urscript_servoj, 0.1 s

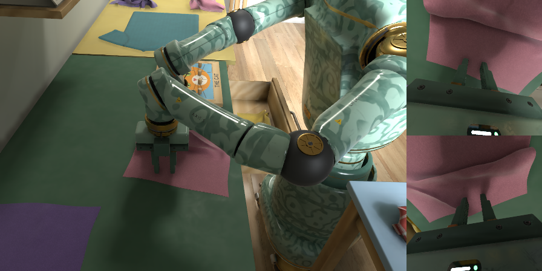R joints 92 -22 -70 36 99 -114 6, 583 122 777, 0 0 -100, 100 -5 0, 26. L joints 87 40 -69 84 114 -119 -11, 605 256 778, -1 1 -100, -100 4 1, 26. Torso joints 170. Base. Camera 577 760 1307, -9 -76 -65, -100 7 5
servoj([1.6077, -0.3821, -1.2296, 0.6369, 1.7299, -1.9883, 0.1006]) # right
rq_move(195) # right
servoj([1.5128, 0.6897, -1.2058, 1.4646, 1.9836, -2.0775, -0.1975]) # left
rq_move(194) # left
set_torso([0.170])
set_base([0.000, 0.000, 0.0000])

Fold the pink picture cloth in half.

servoj([1.6036, -0.3799, -1.2311, 0.6413, 1.7270, -1.9854, 0.1006]) # right
servoj([1.5066, 0.6896, -1.2049, 1.4649, 1.9763, -2.0717, -0.2009]) # left
set_base([0.000, 0.000, 0.0003])
